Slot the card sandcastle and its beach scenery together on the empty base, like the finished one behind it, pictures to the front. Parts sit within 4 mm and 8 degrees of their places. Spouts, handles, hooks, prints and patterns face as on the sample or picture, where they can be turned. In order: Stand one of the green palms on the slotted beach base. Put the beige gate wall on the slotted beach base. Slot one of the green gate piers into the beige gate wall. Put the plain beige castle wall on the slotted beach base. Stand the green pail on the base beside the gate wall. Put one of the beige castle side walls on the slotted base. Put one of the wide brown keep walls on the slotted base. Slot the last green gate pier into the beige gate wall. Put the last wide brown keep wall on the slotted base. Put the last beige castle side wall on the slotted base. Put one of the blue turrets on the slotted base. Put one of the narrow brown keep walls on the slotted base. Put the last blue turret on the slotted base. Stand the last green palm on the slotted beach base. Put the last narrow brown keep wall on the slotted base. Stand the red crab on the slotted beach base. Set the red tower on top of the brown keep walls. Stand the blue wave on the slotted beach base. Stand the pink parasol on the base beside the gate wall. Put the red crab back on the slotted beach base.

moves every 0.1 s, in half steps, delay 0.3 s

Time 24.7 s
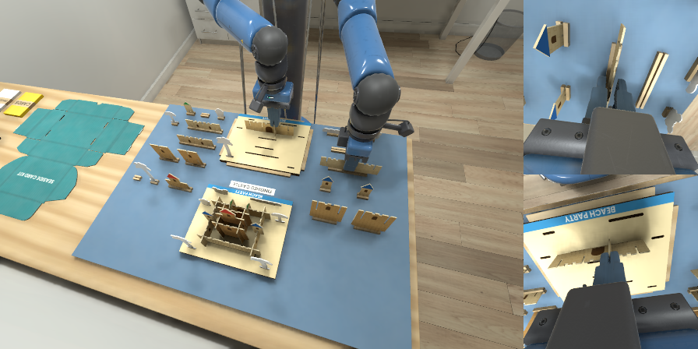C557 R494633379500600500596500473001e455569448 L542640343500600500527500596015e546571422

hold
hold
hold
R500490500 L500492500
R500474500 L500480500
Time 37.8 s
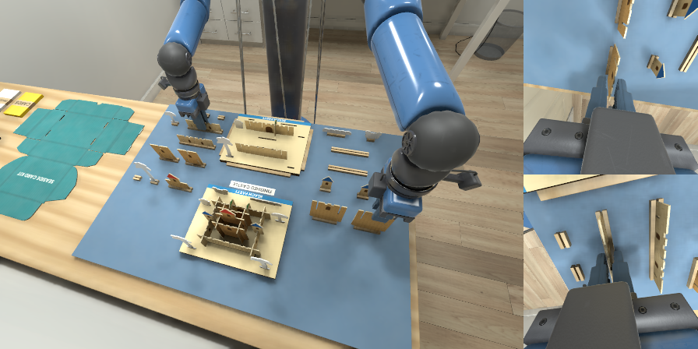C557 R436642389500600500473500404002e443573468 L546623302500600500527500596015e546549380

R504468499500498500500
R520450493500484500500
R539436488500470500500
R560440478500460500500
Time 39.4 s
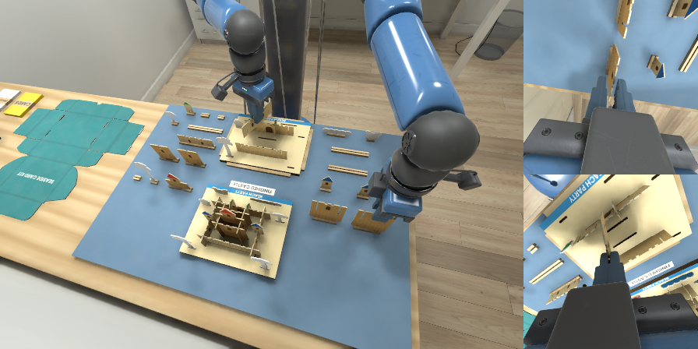C557 R487622370499600500582501443002e456567441 L546623302500600500527500596015e546549380

R519520492499480498500
R504512499500490500500
R498504501500496500500
R498500501
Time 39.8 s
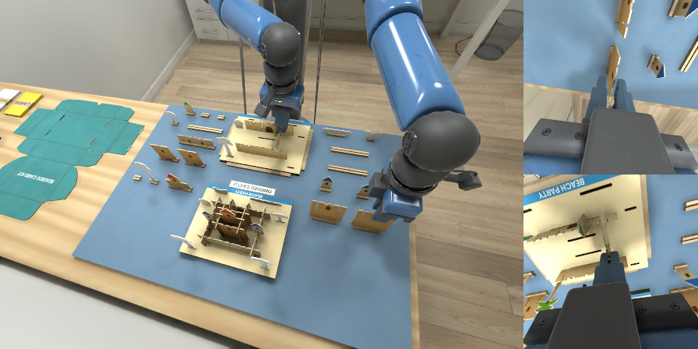C557 R500626365500600500595500470002e462564435 L547623302500600500527500596015e546549380

hold
hold
R502504499 L503510503
R502508499 L502520506
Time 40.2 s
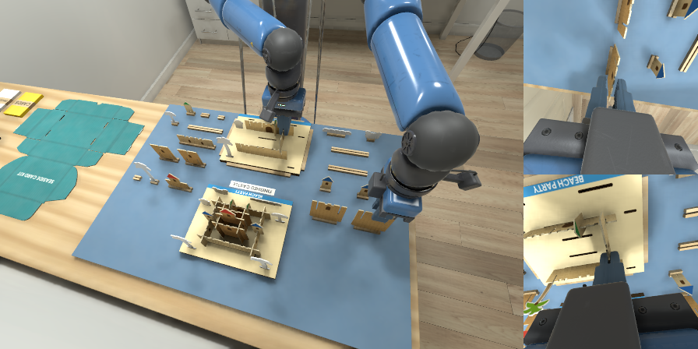C557 R501628365500600500596500474002e462564435 L546623302500600500527500596015e546549380

R500508500 L501526504
R500512500 L500528500
R500520500 L497524497
R500526500 L499516496
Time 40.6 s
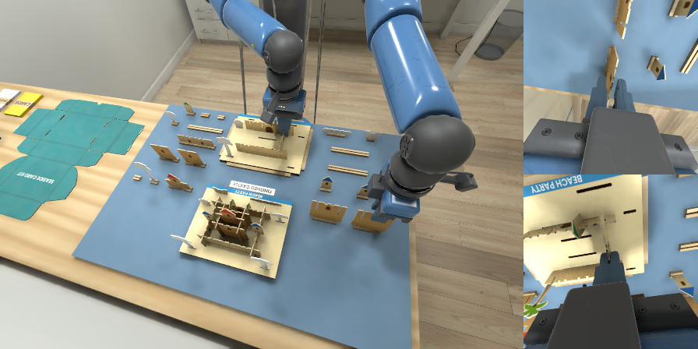C557 R501629365500600500596500473002e462563435 L547626302500600500527500596015e547549380

R499532498 L500508497
R499532498
R499532498 L499500498
R499542498
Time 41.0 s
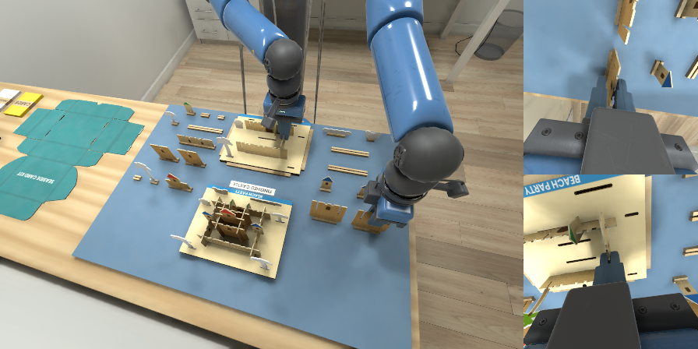C557 R501634365500600501596500473002e463563434 L547631302500600500527500596015e547547378

R499536498
hold
hold
hold
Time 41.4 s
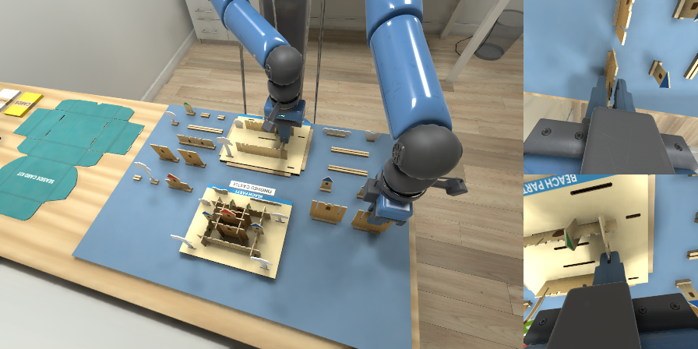C557 R501636365500600500596500473002e463562433 L546630303500600500527500596015e546547378

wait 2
L502504493
L502508490
L502508487
hold
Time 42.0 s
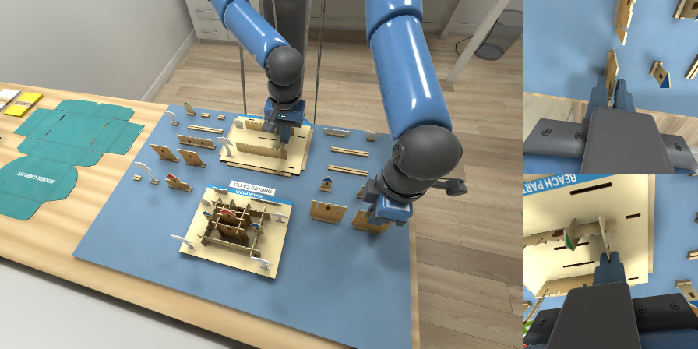C557 R501636365500600500596500473002e463562433 L546631303500600500527500596015e546547377

hold
R500514500
R500502500
R501500502
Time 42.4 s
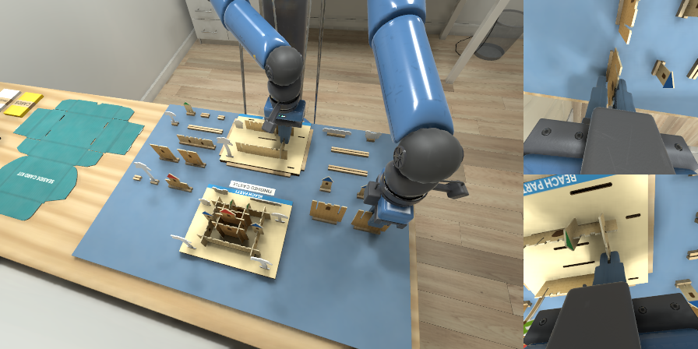C557 R501636365500600500596500473002e463562433 L547631302500600500527500596015e547545376

R502502506 L500500500
hold
R504502507
R502504506506500498500
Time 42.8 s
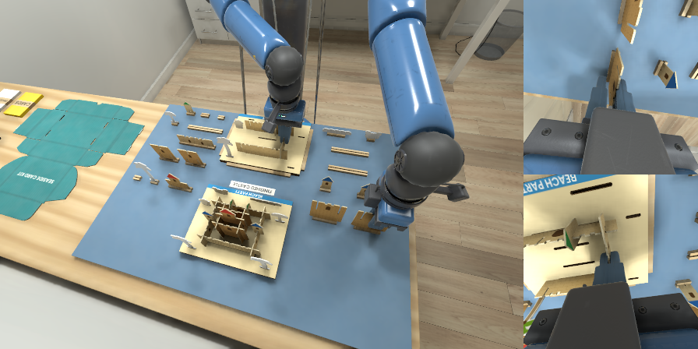C557 R501636365499600500596500473002e463563434 L547632301500600500527500596015e547545376

R501506504510500497500
R500506503513500497500
R501506504512500498500
R501508504509500498500
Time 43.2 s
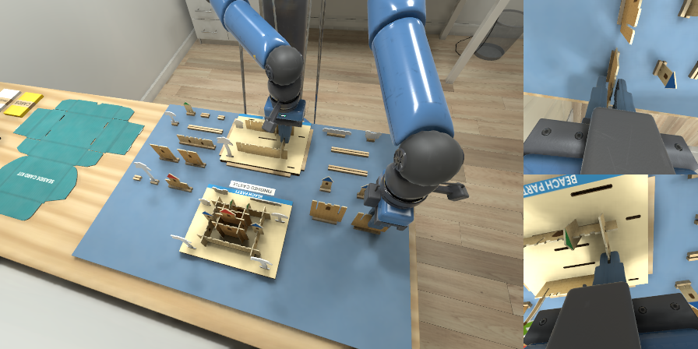C557 R501637366501600502596500473002e463562433 L547631301500600500527500596015e547545376

R502510506
R501508504
hold
R501504504500500500500
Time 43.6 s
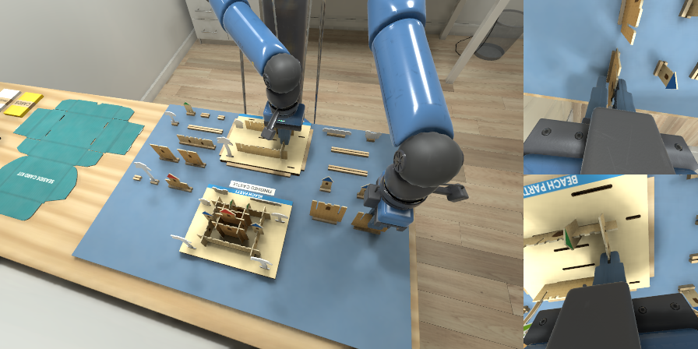C557 R501638366502600508596500473002e464561430 L546632301500600500527500596015e547545376

hold
hold
R501508502
R500512500
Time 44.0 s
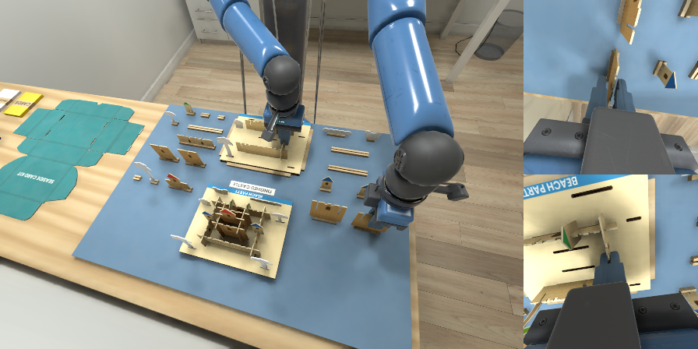C557 R501638366502600508596500473002e464561430 L547632301500600500527500596015e547545376

R500514497
R500514497
R500510500
R500508500
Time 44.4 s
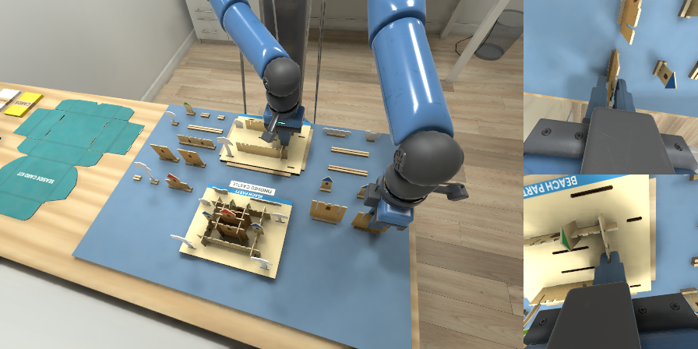C557 R501640366502600509596500473002e464560429 L547631301500600500527500596015e547545376

hold
hold
R500506500
R500502500500500500510 L502500499500500500485
hold
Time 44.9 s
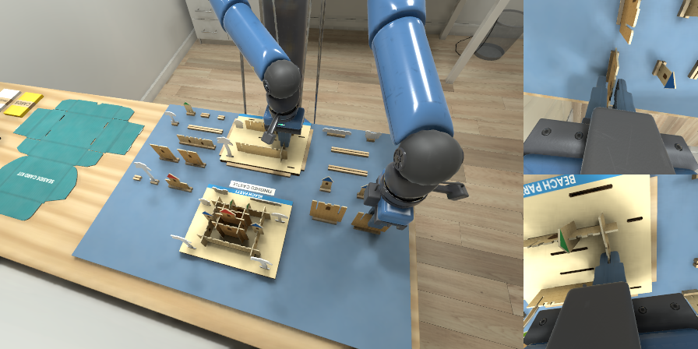C557 R501640365502600509596500473002e464560428 L547631301500600500527500596015e547545376

hold
hold
L498500501
hold
R500498500497500500500 L499498498
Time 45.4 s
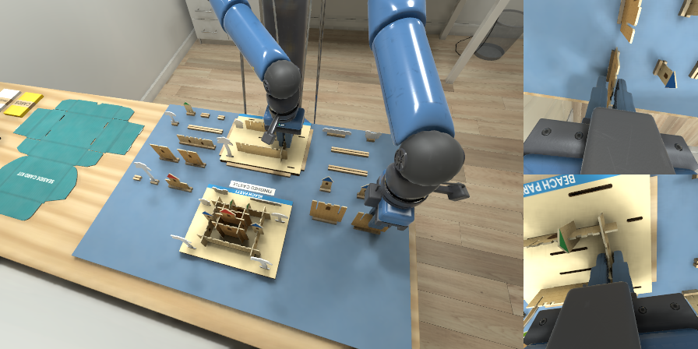C557 R501641365502600509596500473012e464560429 L547631301500600500527500596009e547546376

R499486498491500502500 L499484498
R499472496485500505500 L497466500
R497460497487500503500 L489442509
R493454504494502502503 L481424524
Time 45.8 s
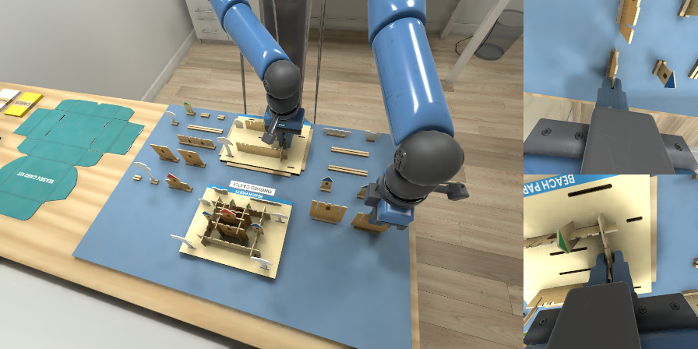C557 R501641365502600508596500473012e464560429 L547631301500600500527500596002e547546376

R476462515500512500500 L467424544
R457476526500522500500 L454434560
R435490537500530500500 L446446569
R421494543500534500500 L440456575
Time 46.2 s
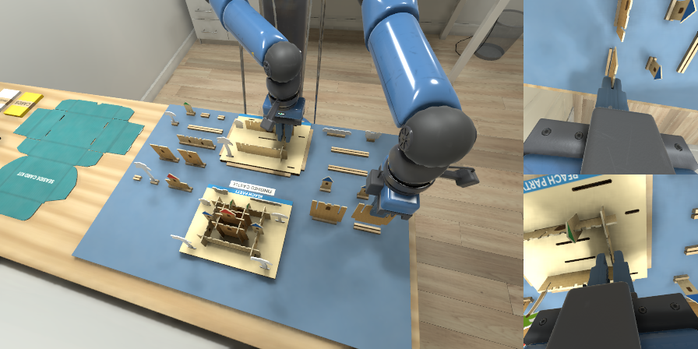C557 R500631365500600499596500471012e461564436 L544617304500600499527501596002e545554386

R417498547500538500500 L437468577
R417500547501542502500 L435476579
R417500547501548502500 L437484580
R418500546500552500500 L438492582
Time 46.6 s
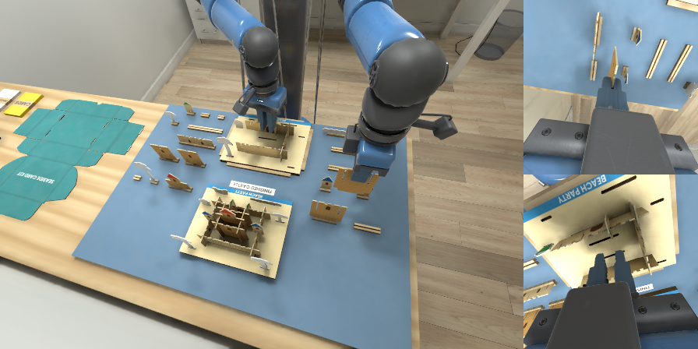C557 R485629374500600499586500450015e451570449 L531606319500600499527501596002e541563400

R420502547500554500500 L435500581
R418502549501554502500 L435504581
R418500546501554502500 L437510580
R418500546500554500500 L437518580
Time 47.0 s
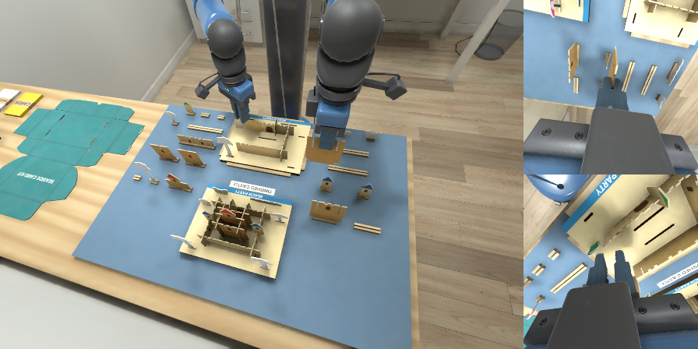C557 R468629383500600499565499424015e446572460 L519603335500600499527501596002e538567409

R418500546500552500500 L437526577
R418500546501550502500 L440534575
R417500547501544502500 L443544569
R418500546501540502500 L449554564
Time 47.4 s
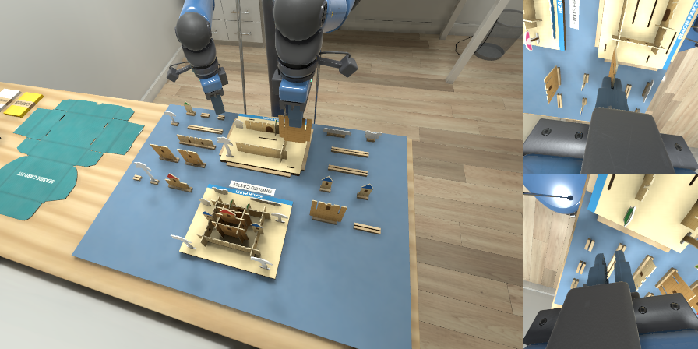C557 R450629393501600500528499404015e442573473 L505605353500600499527500596002e537570422

R426502539500536503500 L460562552
R436502533500532503500 L472566535
R457504523501524502500 L484552519
R476506512501516502500 L495532507
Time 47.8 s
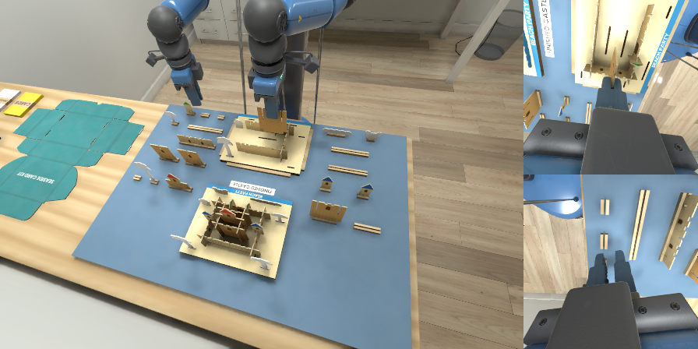C557 R431629404501600500493500400015e445572482 L492615368501600500527500596002e539572431

R490504503 L500516500
hold
R500500500500500500500
hold
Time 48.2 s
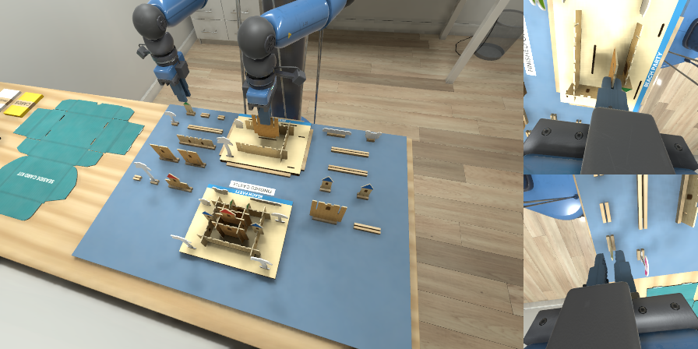C557 R421630409500600500473500404015e448571485 L488627373500600500527500596002e540572434

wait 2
L500498503
L498496504
L500496506
hold
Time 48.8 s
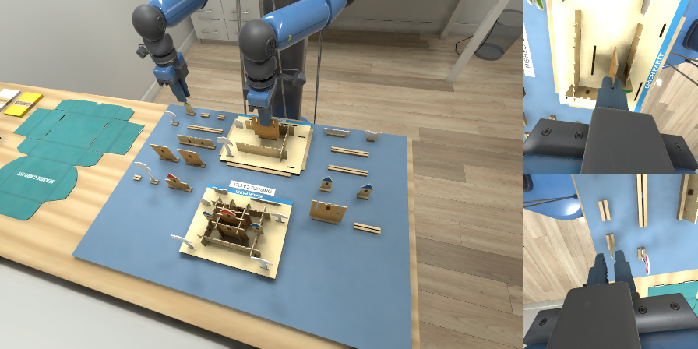C557 R421630409500600500473500404015e448571485 L488627373500600500527500596002e540572434

hold
hold
R498510501 L500504500
R497520500 L502508499
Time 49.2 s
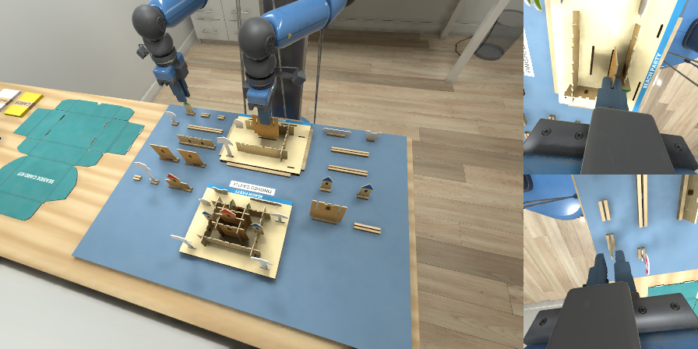C557 R421630409500600500473500404015e448571485 L488626374500600500527500596002e540572434

R497520500 L502512499
R500518500 L500514500
R500518500 L500516500
R500516500 L501520502
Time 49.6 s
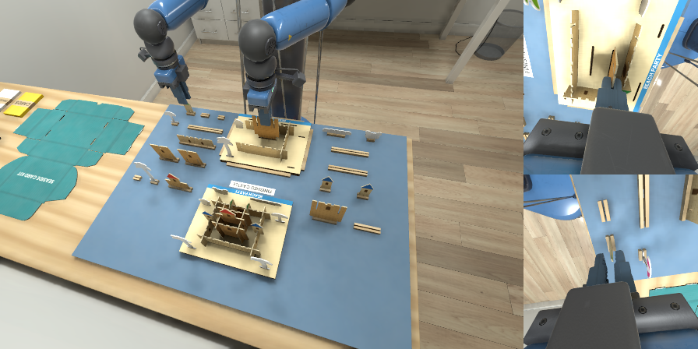C557 R421633409500600500473500404015e448571484 L488628374500600500527500596002e540572434

R500508500
hold
L500506500
hold
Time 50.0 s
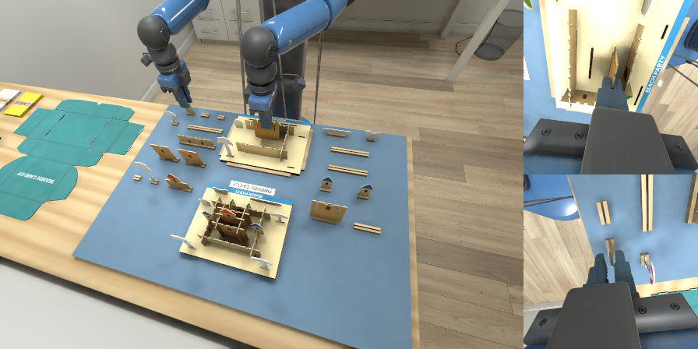C557 R421636409500600500473500404015e448571484 L488631374500600500527500596002e541572434

R500500500500500500485 L501506502500500500510
hold
hold
hold
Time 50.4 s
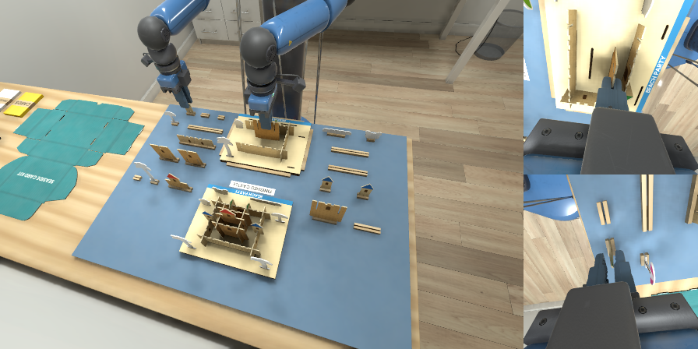C557 R421636410500600500473500404015e448571484 L488631374500600500527500596002e541572434

hold
hold
R500498500 L498496501
R500488500 L498484501
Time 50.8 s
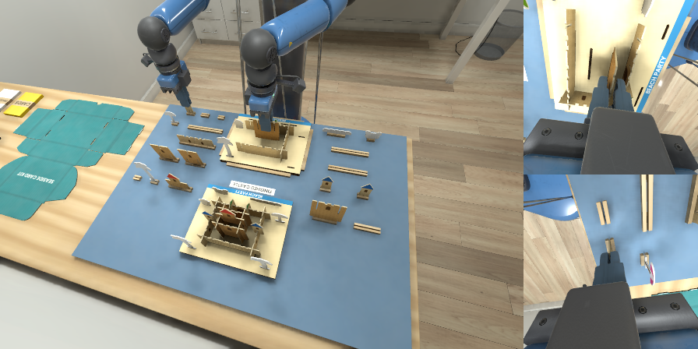C557 R421636409500600500473500404002e448572484 L488632374500600500527500596012e541572435

R502474499500498500500 L500470500
R513460494500488500500 L500456497
R528450489500476500500 L502450493500500500503
R548452480500466500500 L513462476
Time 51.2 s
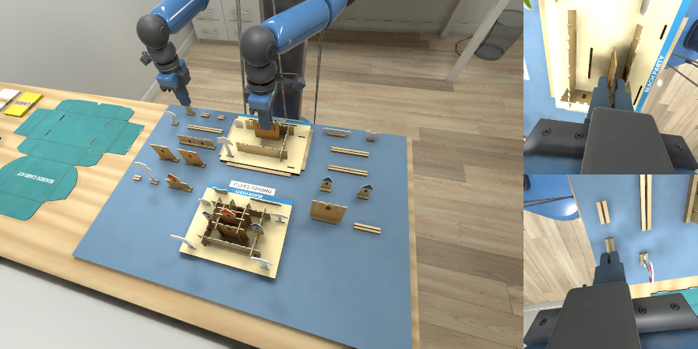C557 R421634409500600500474500404001e448571484 L488628374500600500527500596012e541572435

R566460470500460500500 L526480454
R574470466500454500500 L535492430
R578478465502448499500 L542496414
R580484464502444499500 L547498410
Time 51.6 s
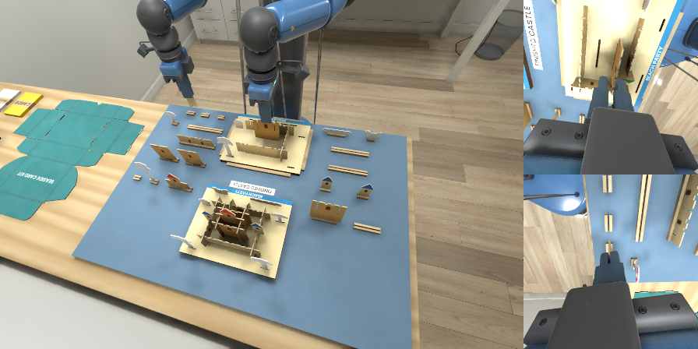C557 R431623405499600500498500400001e445572483 L491620369500600500527500596012e539572432

R580486464500440500500 L547500410
R580490464499438498500 L545500411
R581492465500438497500 L547498413
R581496465502440499500 L547498413
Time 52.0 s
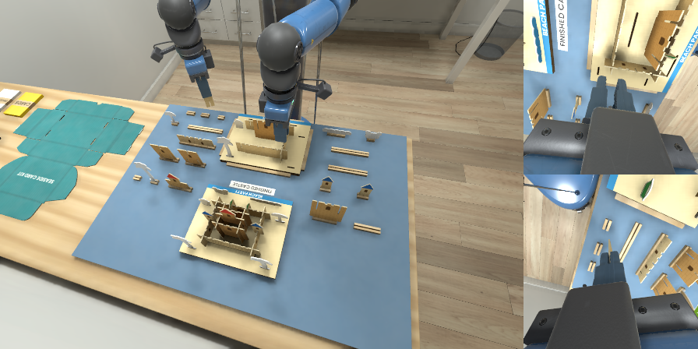C557 R448619397499600500539500408001e442573476 L501620349500600500527500596015e536570421

R580498464500442500500 L545500411
R580500464499446498500 L545500411
R578504465500450497500 L545502414
R569508470502456499500 L542506420500500500500
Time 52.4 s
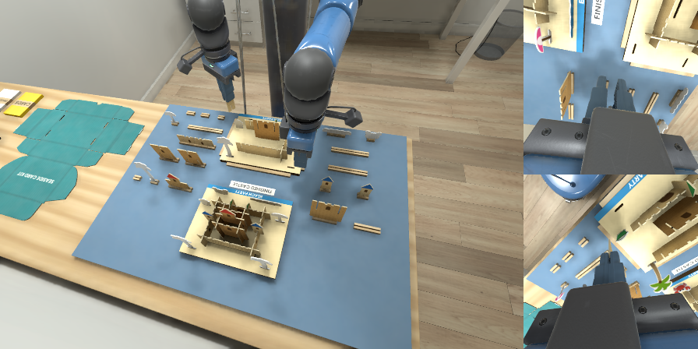C557 R466618389499600500577501436001e444573465 L511620330500600500527500596015e535565406

R557510475500462500500 L535508430
R537512485499474498500 L524510454
R518512493499484498500 L513512478
R506508500499492498500 L503506495
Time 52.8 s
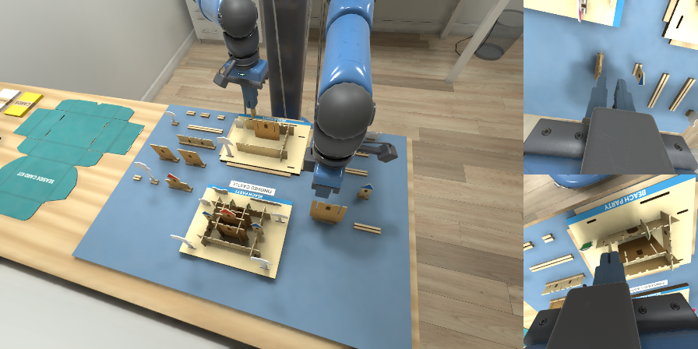C557 R482620383499600500594501466001e450571455 L521621312500600501527499596015e536556390

hold
L498498501
hold
L500502500
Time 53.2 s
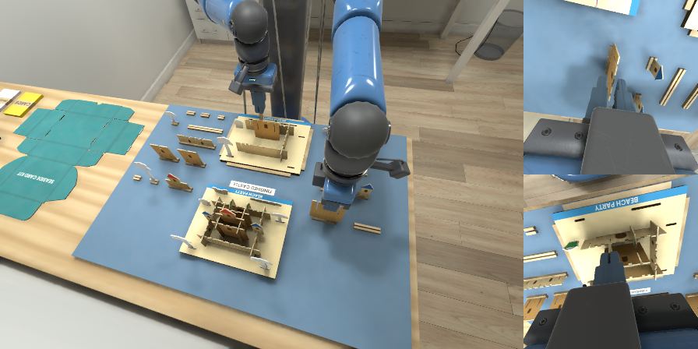C557 R484622382500600500596500473001e450571454 L523623309500600500527500596015e537554386

R500502500 L501510502
R498506501 L501520504
R500510503 L500526503
R500514503 L497528500
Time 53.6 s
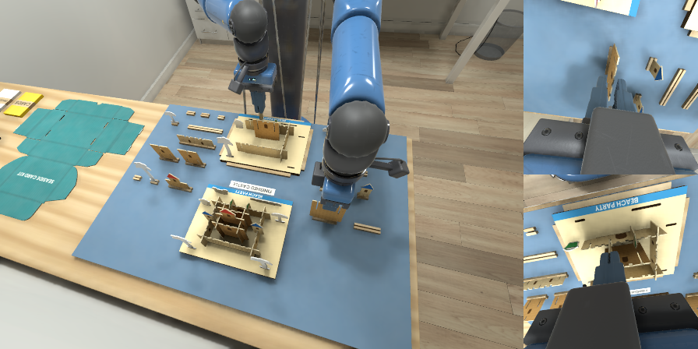C557 R484622382500600500596500473001e450571454 L523624309500600500527500596015e537554387

R500520500 L497524497
R500526500 L500518497
R498532501 L500510497
R498534501
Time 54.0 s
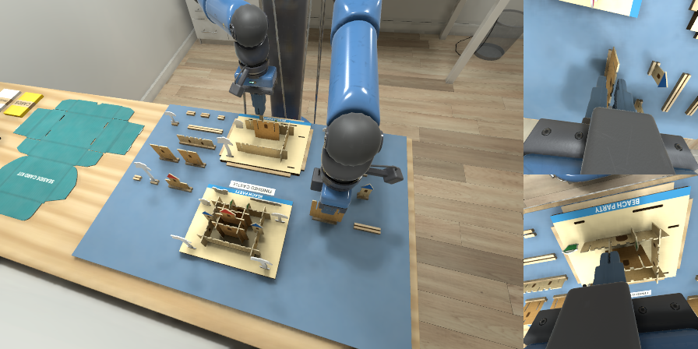C557 R484625382500600499596500473001e450571454 L522630309500600500527500596015e536553385

R498534501
R498530501
R498520501
hold
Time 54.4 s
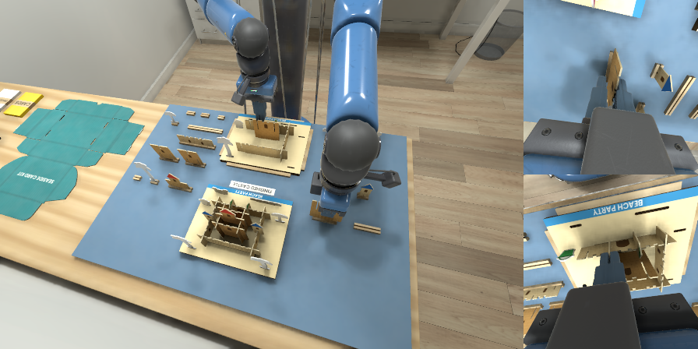C557 R484631382500600500596500473001e450571454 L522631308500600500527500596015e536552384

hold
R498508501501500502511 L500500500500500500485
hold
hold
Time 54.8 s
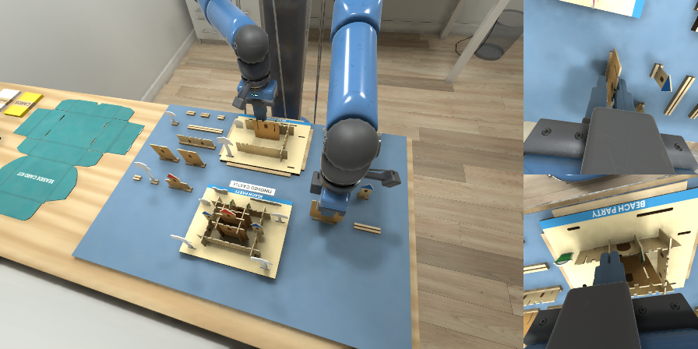C557 R484633382500600499596500473001e450571454 L522631309500600500527500596015e536552384

hold
R502498499 L500496500
R502482499 L500482500
R500464500 L498464501
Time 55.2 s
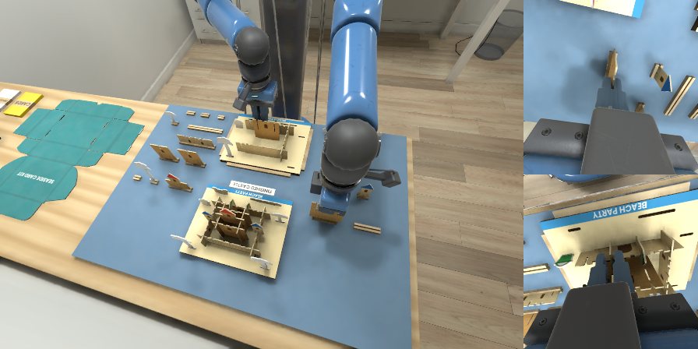C557 R484634382500600500596500473012e450571454 L522631309500600500527500596002e536552385

R494450500500508500500 L490440516
R484444500500518500503 L479424537
R459450495500532500500 L464428557
R433462492500544500500 L452440573
